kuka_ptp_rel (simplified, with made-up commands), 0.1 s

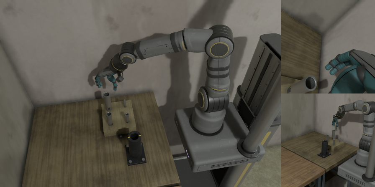R joints 90 -1 70 111 -9 34 15, 471 -151 1005, -2 0 -100, 88 -48 -2, 58, tips 13 4 104, 18 75 105, 3 74 105. Torso joints 492. Camera 448 609 1724, -11 -69 -71, -99 17 -1

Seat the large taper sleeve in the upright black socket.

PTP_REL {A1 -1.69, A2 1.81, A3 -0.50, A4 -0.45, A5 -3.63, A6 0.42, A7 3.01}
GRIP(57.5)
